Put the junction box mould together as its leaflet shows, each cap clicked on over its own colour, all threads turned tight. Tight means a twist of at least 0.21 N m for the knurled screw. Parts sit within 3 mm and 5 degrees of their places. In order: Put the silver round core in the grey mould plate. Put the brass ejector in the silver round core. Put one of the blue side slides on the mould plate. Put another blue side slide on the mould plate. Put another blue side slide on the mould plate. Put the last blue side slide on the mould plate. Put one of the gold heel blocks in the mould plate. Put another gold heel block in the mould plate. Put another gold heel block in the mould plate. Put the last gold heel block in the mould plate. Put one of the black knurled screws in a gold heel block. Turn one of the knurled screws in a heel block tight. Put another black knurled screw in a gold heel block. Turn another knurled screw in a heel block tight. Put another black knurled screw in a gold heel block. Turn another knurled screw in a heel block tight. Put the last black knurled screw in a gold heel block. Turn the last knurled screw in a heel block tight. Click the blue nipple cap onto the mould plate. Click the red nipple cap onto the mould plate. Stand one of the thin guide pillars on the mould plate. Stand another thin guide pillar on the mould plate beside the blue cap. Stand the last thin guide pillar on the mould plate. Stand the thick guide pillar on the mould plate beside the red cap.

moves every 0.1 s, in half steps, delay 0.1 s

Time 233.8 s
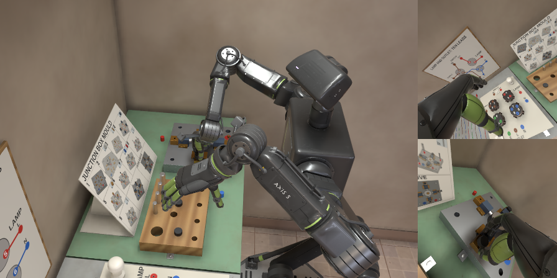C540 R500768556500600500456500590036t515521624i524572626m506572625r490540566l479539559e529683599 L500673408500600501600500491096t515512623i521394624m504394625r487393622l472396602e577666372

R501500502500392500500e570520584
R503500501500392500500e591538596
R502500503498394501500
R502498503498396501500
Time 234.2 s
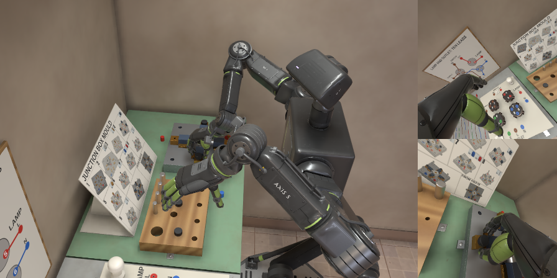C540 R500768556501600500405500531036t515521624i524572626m506572625r490540566l479539559e547688617 L500673408500600501600500491096t515512623i521394624m504394625r487393622l472396602e577666372

R501496502498402501500
R499498503498408501500
R499498503498420501500e542492518
R497496504497432499500
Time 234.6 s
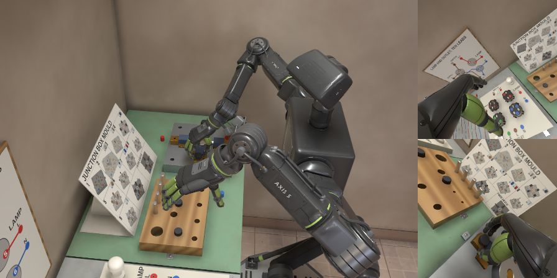C540 R500768556500600501405500468036t515521624i524572626m506572625r490540566l479539559e559687623 L500673408500600501600500491096t515512623i521394624m504394625r487393622l472396602e577666372

R497496502498456501500
R497496502
hold
hold
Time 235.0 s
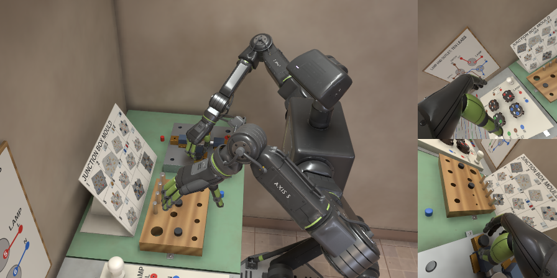C540 R500767556499600500422500438036t515521624i524572626m506572625r490540566l479539559e561684624 L500673408500600501600500491096t515512623i521394624m504394625r487393622l472396602e577666372

Rt500503500i500495500m500497500e505510504
R500498500500502500500t500509500i500494500m500495500
R501500502499504498500t500506500i500494499e502516503
R502500499500508500500i500495499m500495500e503520505
